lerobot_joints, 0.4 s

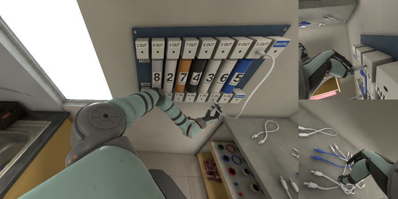R joints 93 35 -119 51 -118 87 -100, 615 -315 1016, -9 -3 -100, 35 -94 0, 27, tips 13 12 105, 13 67 105, 6 37 62. L joints 65 35 -104 79 -30 -99 40, 587 143 1081, 62 27 74, -62 75 24, 0, tips 12 -34 104, 17 -50 106, 3 -40 104. Torso joints 363. Base. Head 52 42. Camera 59 65 1500, 44 59 -68, 79 -62 -2
{"right_j1.pos": 92.8, "right_j2.pos": 35.2, "right_j3.pos": -118.5, "right_j4.pos": 51.2, "right_j5.pos": -117.6, "right_j6.pos": 87.0, "right_j7.pos": -99.6, "right_grip.pos": 33, "right_thumb_x.pos": 12.9, "right_thumb_y.pos": 12.2, "right_thumb_z.pos": 104.7, "right_index_x.pos": 12.9, "right_index_y.pos": 66.6, "right_index_z.pos": 105.5, "right_middle_x.pos": 5.5, "right_middle_y.pos": 36.6, "right_middle_z.pos": 62.1, "left_j1.pos": 64.8, "left_j2.pos": 35.3, "left_j3.pos": -104.4, "left_j4.pos": 79.1, "left_j5.pos": -30.4, "left_j6.pos": -99.1, "left_j7.pos": 39.7, "left_grip.pos": 0, "left_thumb_x.pos": 11.9, "left_thumb_y.pos": -33.8, "left_thumb_z.pos": 104.1, "left_index_x.pos": 16.8, "left_index_y.pos": -49.6, "left_index_z.pos": 105.5, "left_middle_x.pos": 2.6, "left_middle_y.pos": -39.7, "left_middle_z.pos": 104.1, "t1.pos": 362.7, "forward.pos": 0.0, "left.pos": 0.0, "turn_left.pos": 0.0, "pan.pos": 52.0, "tilt.pos": 42.0}

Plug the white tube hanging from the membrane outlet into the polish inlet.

{"right_j1.pos": 92.7, "right_j2.pos": 34.9, "right_j3.pos": -118.5, "right_j4.pos": 50.6, "right_j5.pos": -117.5, "right_j6.pos": 87.1, "right_j7.pos": -99.9, "right_grip.pos": 33, "right_thumb_x.pos": 12.7, "right_thumb_y.pos": 12.6, "right_thumb_z.pos": 104.6, "right_index_x.pos": 13.0, "right_index_y.pos": 67.4, "right_index_z.pos": 105.4, "right_middle_x.pos": 5.6, "right_middle_y.pos": 36.7, "right_middle_z.pos": 62.1, "left_j1.pos": 65.0, "left_j2.pos": 35.9, "left_j3.pos": -105.0, "left_j4.pos": 76.9, "left_j5.pos": -31.9, "left_j6.pos": -97.7, "left_j7.pos": 41.8, "left_grip.pos": 0, "left_thumb_x.pos": 21.5, "left_thumb_y.pos": -78.2, "left_thumb_z.pos": 68.0, "left_index_x.pos": 15.4, "left_index_y.pos": -15.6, "left_index_z.pos": 83.5, "left_middle_x.pos": 5.4, "left_middle_y.pos": -24.3, "left_middle_z.pos": 93.8, "t1.pos": 362.7, "forward.pos": 0.0, "left.pos": 0.0, "turn_left.pos": 0.0, "pan.pos": 52.0, "tilt.pos": 42.0}
